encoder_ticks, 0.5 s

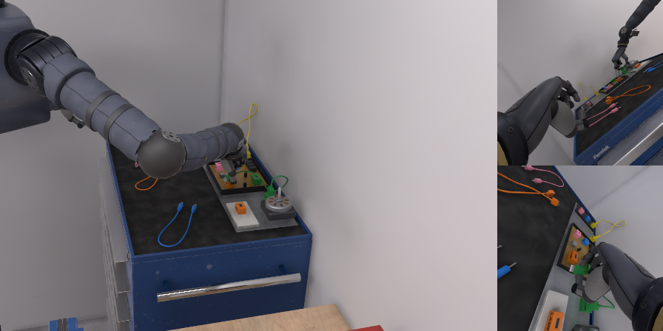R joints 21 70 -39 100 86 -35 -45, 512 -353 67, 25 -7 -97, 59 80 10, 7, tips 18 31 106, 18 62 108, 6 45 63, -10 42 56, -22 41 51. L joints -30 36 -8 129 101 -22 -76, 367 114 123, 50 -55 -67, -45 50 -74, 8, tips 17 -30 106, 18 -64 108, 6 -43 74, -10 -40 66, -21 -39 60. Torso joints 895. Base. Camera -522 -1375 841, 65 61 -45, 70 -71 6
2284,2848,1600,3190,3024,1653,1534,7,18,31,106,18,62,108,6,45,63,-10,42,56,-22,41,51,1710,2457,1960,3515,3200,1802,1179,8,17,-30,106,18,-64,108,6,-43,74,-10,-40,66,-21,-39,60,895,0,0,2048

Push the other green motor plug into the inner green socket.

2174,2700,1740,3264,2341,1666,1850,0,19,43,101,21,48,100,6,45,62,-11,42,56,-22,42,51,1710,2458,1960,3515,3200,1802,1180,9,17,-30,107,17,-64,108,6,-43,74,-10,-40,66,-21,-39,60,894,0,0,2048
